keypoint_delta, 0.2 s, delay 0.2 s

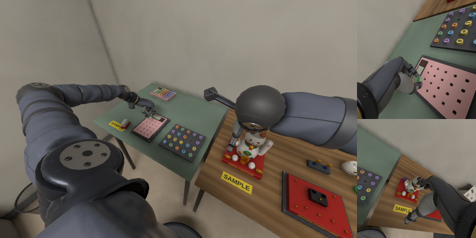R 195 331 258, 0 100 0, 67 0 74, 96, tips 15 -12 123, 21 106 124, 4 106 125, -13 107 122, -28 104 102. L -179 541 596, 2 100 1, -90 2 -44, 5, tips 15 -33 124, 16 -60 125, 7 -45 63, -10 -43 56, -22 -42 51. Base. Camera 601, 0 69 72, 100 0 0

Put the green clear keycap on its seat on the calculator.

R500500500 L484514510507500506500500494t501485495i502514495m500500500r500500500l501501501 B500500500
